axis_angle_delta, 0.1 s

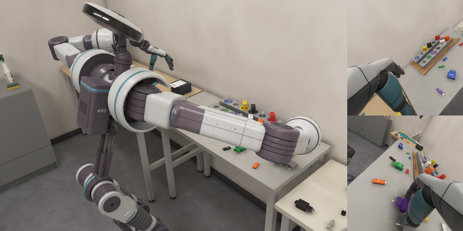R 652 -403 22, 0 -1 -100, 22 98 -1, 31, tips 21 23 153, 22 93 154, 9 55 92. L 535 397 325, 0 0 -100, -97 26 0, 119, tips 22 14 152, 30 -130 154, 6 -130 154. Base. Camera -432 -1093 1008, 49 72 -50, 79 -61 -9

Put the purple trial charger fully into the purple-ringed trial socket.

right position: 0.0 0.0 0.0; gripper: 2.8; thumb: 0.0 0.3 0.0; index: 0.0 -0.3 0.0; middle: 0.0 0.0 0.0
left position: 0.0 0.0 0.0
base: 0.0 0.0 0.0
